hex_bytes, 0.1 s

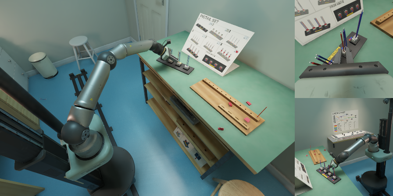R 168 637 880, 79 61 0, -1 0 -100, 12. Base. Camera 697, -6 77 64, 100 8 0

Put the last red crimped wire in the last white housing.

7CC834794800800800E42800800800
